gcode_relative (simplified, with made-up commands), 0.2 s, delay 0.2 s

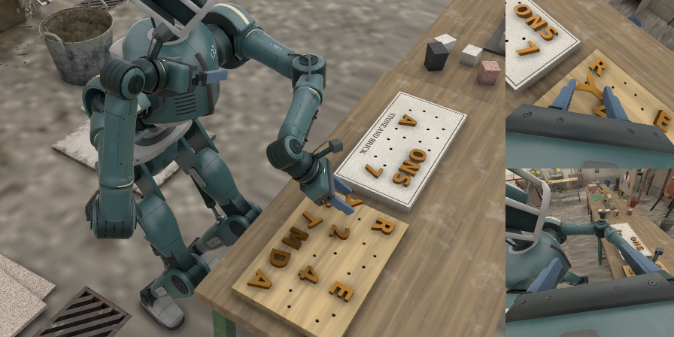R 279 -164 375, 2 93 -38, 99 3 13, 110. L 591 -32 71, 59 42 -69, 58 -82 0, 51. Base. Camera 947 -882 1020, -43 58 -69, 80 60 1

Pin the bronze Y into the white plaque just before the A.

T2 G91 G1 X-2.9 Y40.5 Z-1.1 A0.1 B0.5 C-7.2 S41.3
